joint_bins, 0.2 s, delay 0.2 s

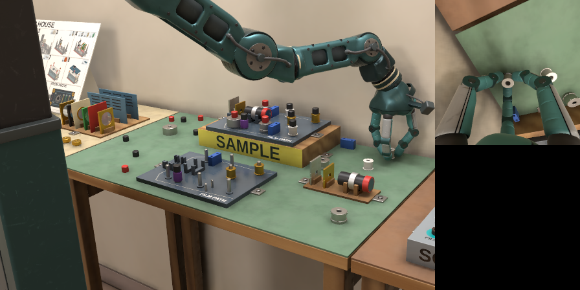R joints 14 44 48 -17 -55 -154, 648 -164 20, 0 0 -100, -82 57 0, 18, tips 0 -17 153, 16 9 152, -14 8 153. Torso joints 664. Base. Camera -326 -869 480, 54 76 -35, 80 -60 -6

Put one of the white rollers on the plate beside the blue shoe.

126 104 188 128 93 124 4 128 128 128 128 128 128 128 128 128 128 128 128 128
